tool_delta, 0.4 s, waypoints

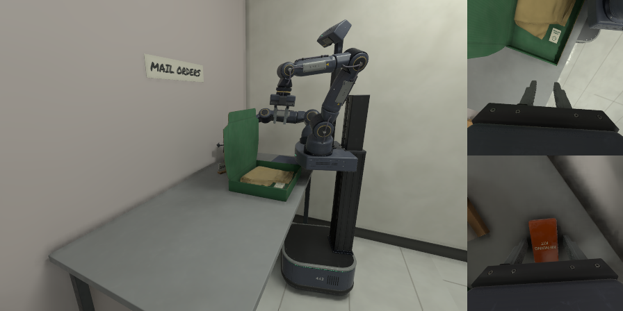R -56 507 1628, -8 100 -4, -45 0 89, 73. L 215 118 1020, -9 100 2, 98 9 -20, 35. Base. Camera 520, -1 27 96, 100 2 0

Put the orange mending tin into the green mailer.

R500500499500500500437 L500500500500500500500
